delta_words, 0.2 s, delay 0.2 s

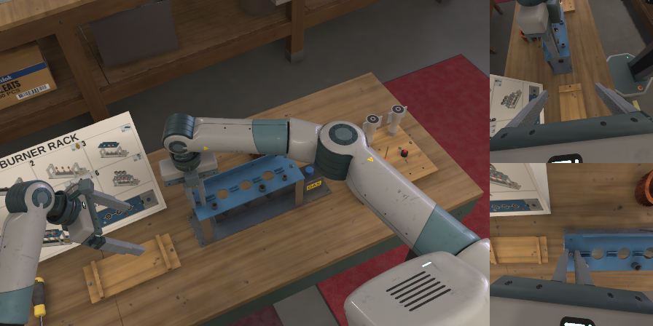R -185 1027 692, 0 100 0, 97 0 26, 15. L -327 965 582, 51 83 23, 41 0 -91, 120. Base. Camera 1162, -5 78 62, 100 6 0

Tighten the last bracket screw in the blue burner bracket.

R up 1 near 1 ccw 62 L right 0 tipaway 0 B500500500
